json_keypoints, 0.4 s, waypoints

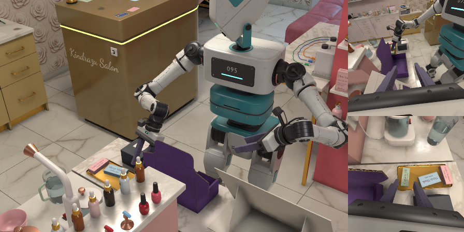R 553 -220 86, 48 -14 -86, -28 -96 0, 52. L 454 210 293, -7 -82 -57, -100 8 0, 61. Base. Camera 1632 739 1233, -69 -49 -53, -56 83 -4
{"right": {"points": [494.7, -203.7, 189.5, 562.6, -186.0, 85.7, 542.6, -254.9, 85.7]}, "left": {"points": [462.5, 308.0, 361.2, 413.7, 213.2, 292.9, 494.3, 206.3, 292.7]}, "base": [0.0, 0.0, 0.000]}

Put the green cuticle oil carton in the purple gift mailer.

{"right": {"points": [517.8, -210.9, 129.0, 584.8, -191.6, 25.0, 566.7, -261.0, 25.2]}, "left": {"points": [462.5, 308.0, 361.3, 413.7, 213.1, 293.0, 494.3, 206.3, 292.8]}}
